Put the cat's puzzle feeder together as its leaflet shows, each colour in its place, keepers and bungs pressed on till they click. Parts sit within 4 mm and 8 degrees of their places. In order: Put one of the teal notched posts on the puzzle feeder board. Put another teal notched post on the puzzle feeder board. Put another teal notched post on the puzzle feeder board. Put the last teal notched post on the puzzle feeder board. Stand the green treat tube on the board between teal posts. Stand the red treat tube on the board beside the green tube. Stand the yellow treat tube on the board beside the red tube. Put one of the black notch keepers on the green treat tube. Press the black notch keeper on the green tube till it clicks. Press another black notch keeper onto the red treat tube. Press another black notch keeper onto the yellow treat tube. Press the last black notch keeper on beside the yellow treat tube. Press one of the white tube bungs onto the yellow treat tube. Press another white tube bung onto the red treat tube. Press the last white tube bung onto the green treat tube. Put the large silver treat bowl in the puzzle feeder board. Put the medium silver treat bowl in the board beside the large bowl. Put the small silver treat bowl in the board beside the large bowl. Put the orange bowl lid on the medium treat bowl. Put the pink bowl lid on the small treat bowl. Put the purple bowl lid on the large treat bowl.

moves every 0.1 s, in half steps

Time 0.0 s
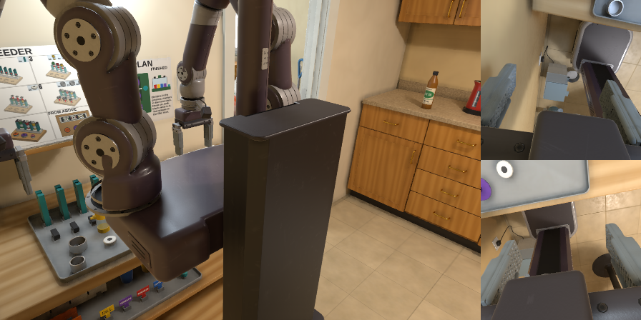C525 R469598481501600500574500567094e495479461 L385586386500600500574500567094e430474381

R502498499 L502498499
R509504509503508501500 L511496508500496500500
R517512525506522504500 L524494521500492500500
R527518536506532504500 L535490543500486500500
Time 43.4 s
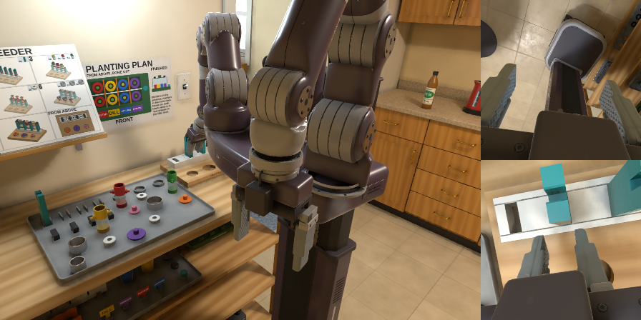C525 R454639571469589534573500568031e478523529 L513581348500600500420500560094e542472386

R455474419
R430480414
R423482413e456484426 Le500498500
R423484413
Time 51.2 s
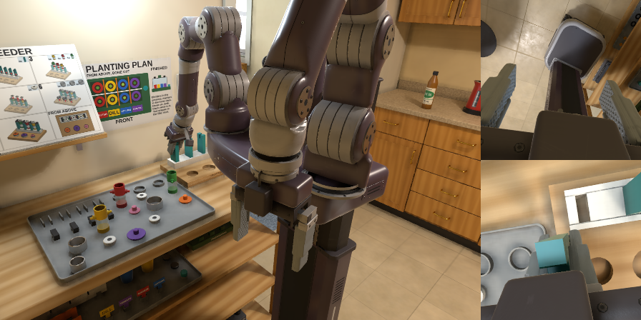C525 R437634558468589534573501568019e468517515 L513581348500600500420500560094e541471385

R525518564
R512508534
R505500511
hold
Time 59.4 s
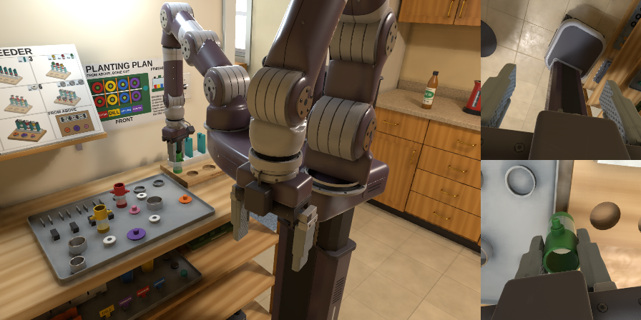C525 R443633540500600499549501587035e452508528 L513581348500600500420500560094e542472386

R507484528502462499500
R505484529501462502500
R507484528500460500500
R507484528502460499500
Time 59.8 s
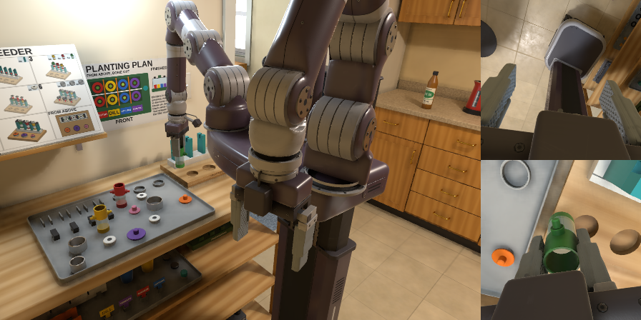C525 R444630546500600499522501598035e456506529 L513581348500600500420500560094e542472386

R507484528502462499500
R506484526500462500500
R506484526500462500500
R507484528501462502500
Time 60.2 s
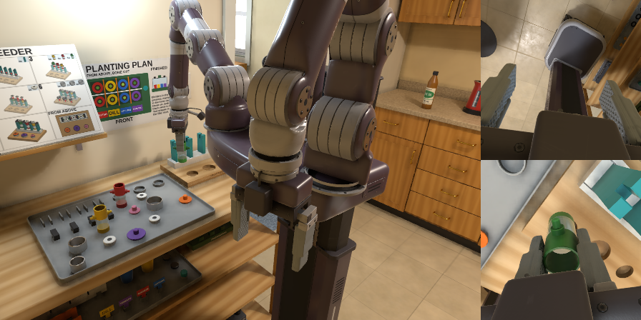C525 R446627552500600499494501600035e459505530 L513581348500600500420500560094e542472386

R507484528500460500500
R505484529502460499500
R505484529502462499500
R505484529502462499500
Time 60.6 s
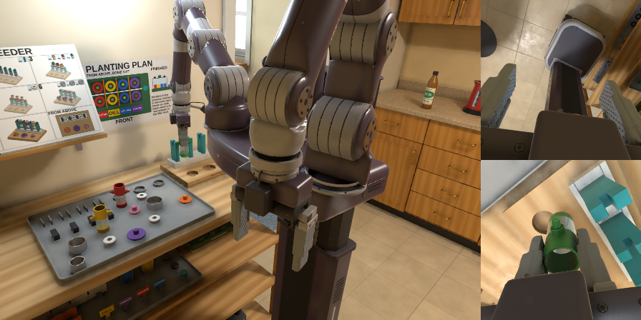C525 R447624558500600500465500594035e461504531 L513581348500600500420500560094e542472386

R505484529500462500500
R503486532501462502500
R493490539501462502500
R482496549502464499500
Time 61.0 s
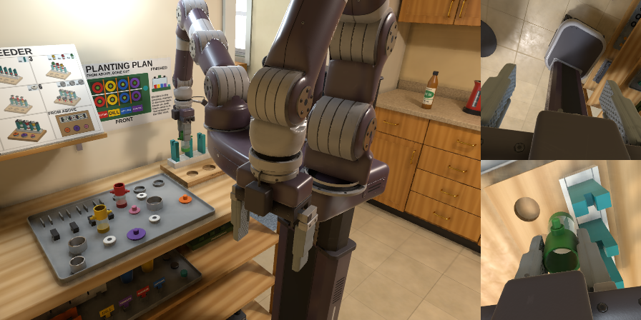C525 R447622566500600499440500580035e463505533 L513581348500600500420500560094e542472386

R470504548502478499500
R467508541
R477506525
hold
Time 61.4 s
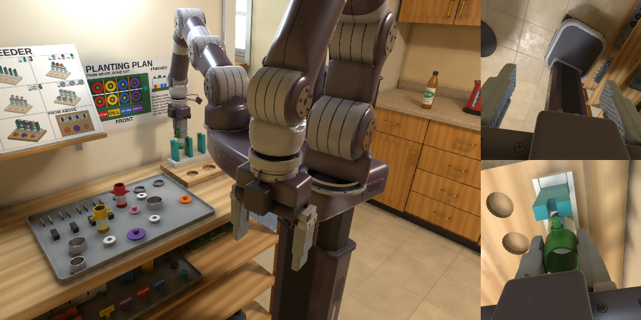C525 R441623575500600499432501574035e461512536 L513581348500600500420500560094e542472386

hold
hold
hold
R504510494499500498500
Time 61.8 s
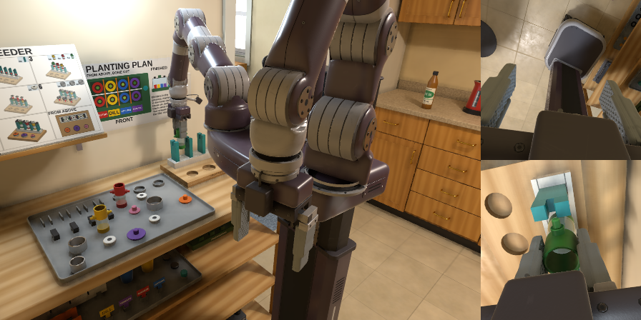C525 R441623575500600500433500574035e461512536 L513581348500600500420500560094e542472386

R507522492
R507528492
R504522496500500500500
R503512496
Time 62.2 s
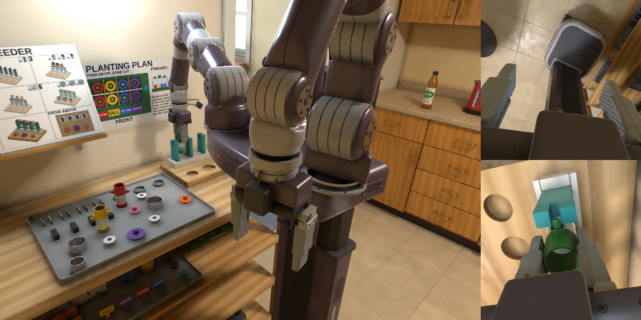C525 R442628574501600499433501574035e460515537 L513581348500600500420500560094e542472386

R501502497
hold
hold
hold
R501504497
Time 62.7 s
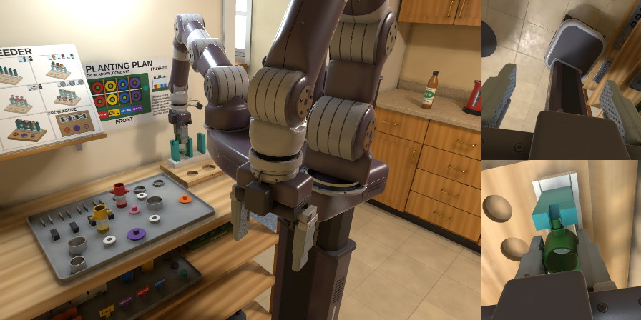C525 R442629574501600499433501574035e460516537 L513581348500600500420500560094e542472386

R501510497
R502510499
R500506500500500500514
R499502498500500500513
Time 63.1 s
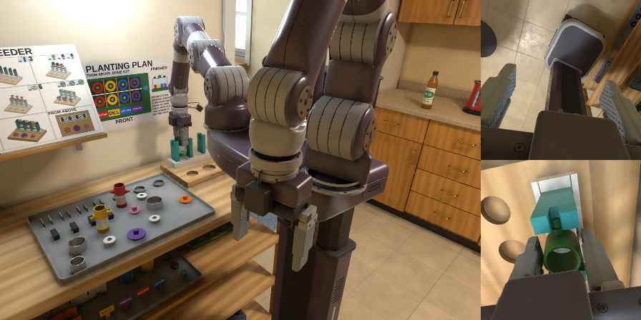C525 R442631574501600499433501574049e460517538 L513581348500600500420500560094e542472386

hold
hold
R502494499
R502474499
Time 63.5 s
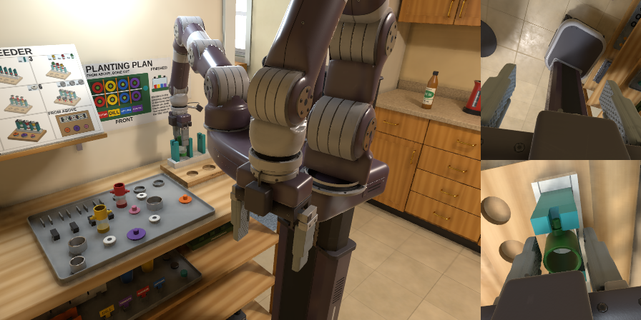C525 R442631574501600499433501574048e460517538 L513581348500600500420500560094e542472386

R500456496
R496454475500504500500
R493466450500508500500
R490486422500514500500
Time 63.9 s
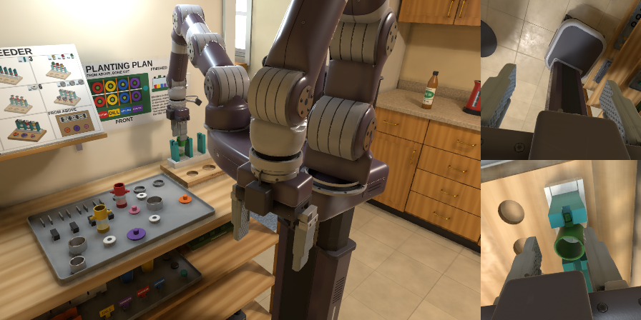C525 R441623567501600500436501576048e460509534 L513581348500600500420500560094e542472386

R487502402500518500500
R481510391498520501500
R479510390498518501504
R475512392498518501500
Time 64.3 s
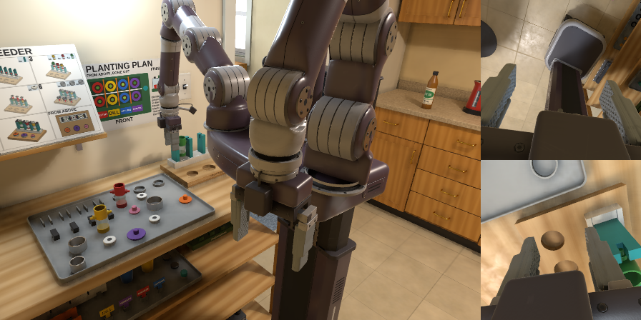C525 R437625545500600500447500585052e454503526 L513581348500600500420500560094e542472386

R470512394498520501500
R463512398497520499500
R454512400498520501500
R446514402498520501500
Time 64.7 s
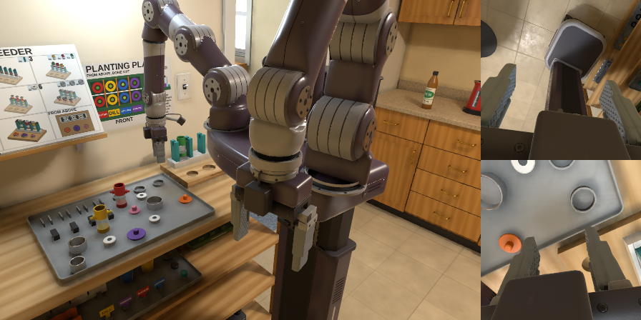C525 R430628527500600500458500591052e443503515 L513581348500600500420500560094e542472386

R440514407500518500500
R432514413500518500500
R426514419498520501500
R420514426498520501500
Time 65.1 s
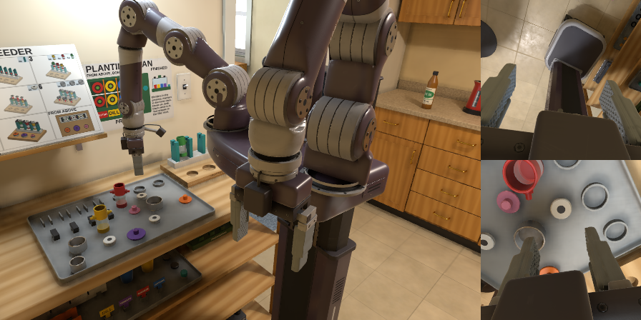C525 R414631506501600500473500596052e431506501 L513581348500600500420500560094e542472386

R420512433499518503500
R432510444499514503500
R451508460499512503500
R473504478
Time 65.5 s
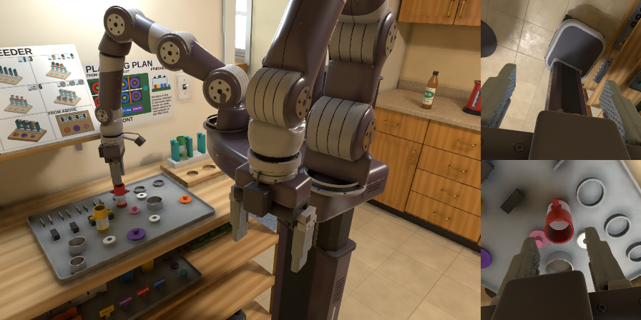C525 R401634496501600501483499599052e424510490 L513581348500600500420500560094e542472386

hold
hold
R501498502498500501500
hold
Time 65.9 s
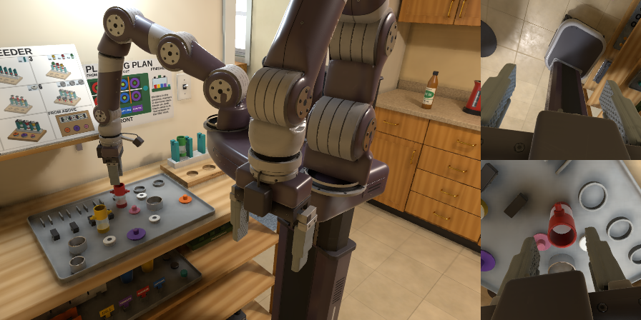C525 R401634496500600500483500599052e424511490 L513581348500600500420500560094e542472386

R502498499
hold
hold
hold
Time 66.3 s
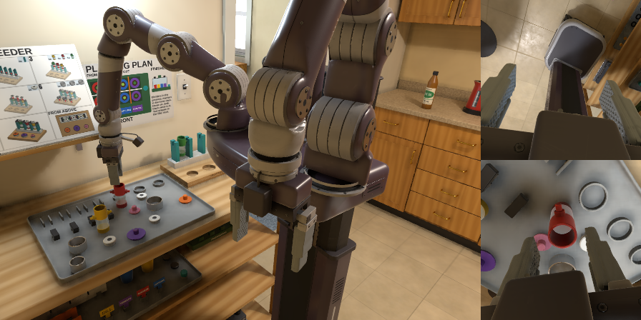C525 R401634496500600500483500599052e424511490 L513581348500600500420500560094e542472386

R504496500
hold
hold
hold
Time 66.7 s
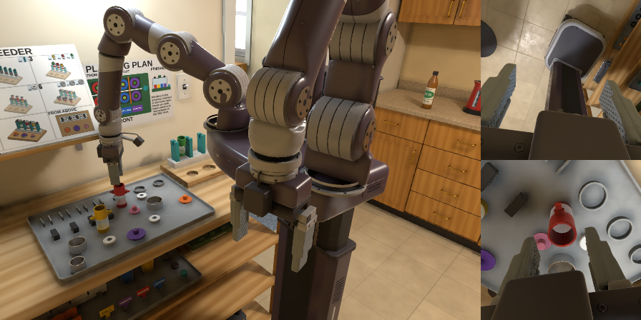C525 R401633496500600500483500599052e424511490 L513581348500600500420500560094e542472386

hold
hold
hold
hold
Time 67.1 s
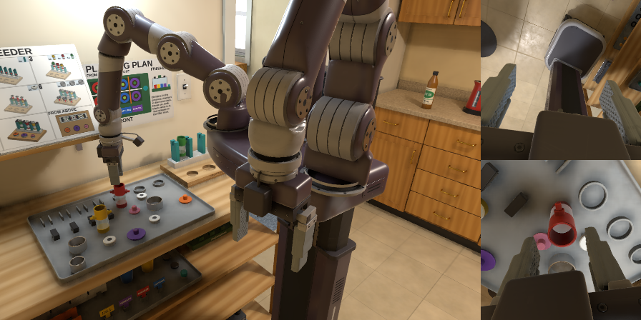C525 R401633496500600500483500599052e424511490 L513581348500600500420500560094e542472386

hold
hold
hold
hold
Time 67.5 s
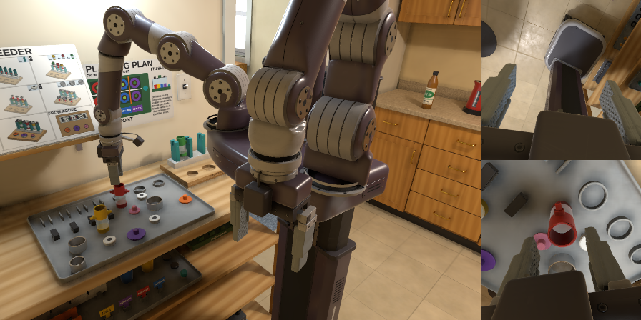C525 R401633496500600500483500599052e424511490 L513581348500600500420500560094e542472386

hold
hold
hold
R502502499
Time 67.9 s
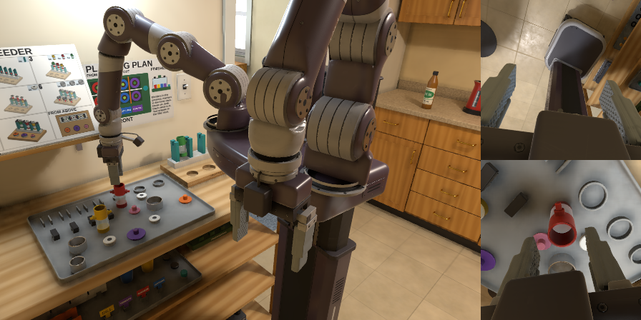C525 R401633496500600500483500599052e424511490 L513581348500600500420500560094e542472386

R504516498500502500500
R504532498500504500500
R504538498
R504538498501502502500
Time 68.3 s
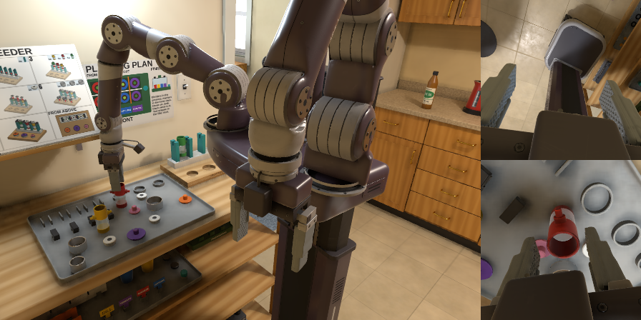C525 R401640496500600500485500599052e422516491 L513581348500600500420500560094e542472386

R504534500
R503530501
R502518499
R502508499
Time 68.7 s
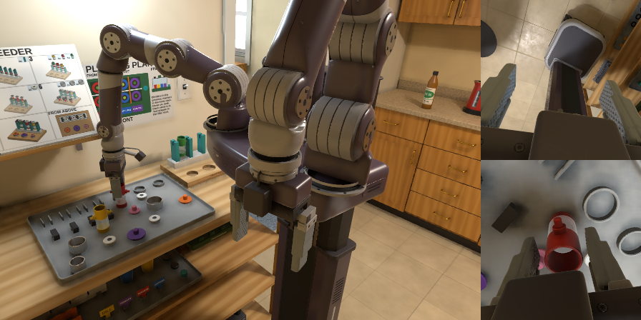C525 R401646496500600500485500599052e420522491 L513581348500600500420500560094e542472386

hold
hold
R502496499500500500460
R502498499500500500460
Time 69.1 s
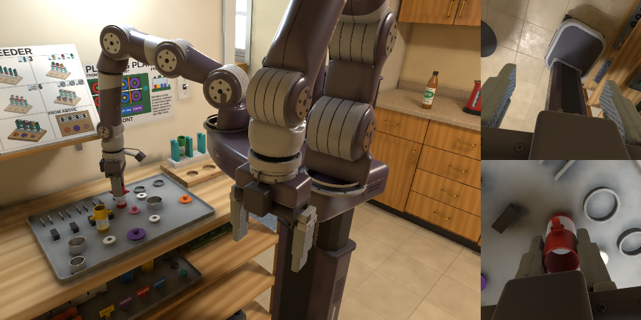C525 R401646496500600500485500599035e420522491 L513581348500600500420500560094e542472386

R502498499500500500465
hold
R504494500
R505478502
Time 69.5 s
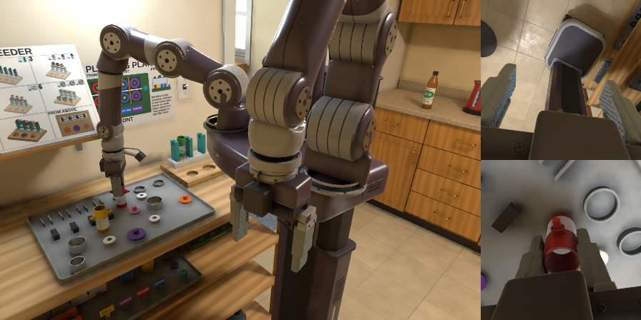C525 R401646496500600500485500599035e420522491 L513581348500600500420500560094e542472386

R511458504500498500500
R533442513500494500500
R559434524500488500500
R576432536502486499500
